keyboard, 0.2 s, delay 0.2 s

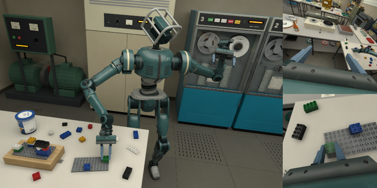R -141 786 768, 7 79 -61, -99 -1 -12, 30. L 538 305 1128, -26 43 -86, -96 -3 28, 110. Base. Camera 818, 3 44 90, 100 -7 0

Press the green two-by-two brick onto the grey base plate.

R> f8 i1 x30
